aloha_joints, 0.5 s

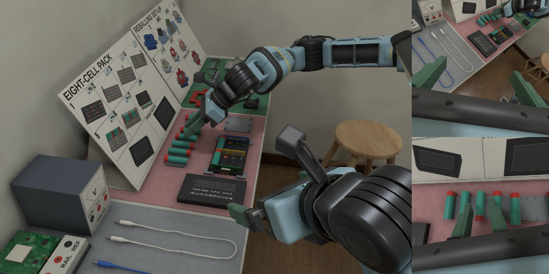R joints 108 25 -78 87 -138 67 53, 702 -84 65, 67 14 -73, 21 -98 1, 27. L joints 57 73 12 116 -67 80 -15, 460 350 272, 45 -67 -59, -79 -61 9, 110. Torso joints 320. Base. Camera 468 725 634, 18 -79 -58, -98 -21 -2
[0.986, 1.270, 0.212, 2.020, -1.168, 1.402, -0.265, 1.00, 1.880, 0.432, -1.358, 1.516, -2.407, 1.162, 0.931, 0.24, 0.320, 0.000, 0.000, 0.000]

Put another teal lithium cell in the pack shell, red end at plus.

[0.986, 1.270, 0.213, 2.021, -1.168, 1.402, -0.265, 1.00, 1.877, 0.310, -1.362, 1.377, -2.512, 1.283, 1.123, 0.24, 0.320, 0.000, 0.000, 0.000]
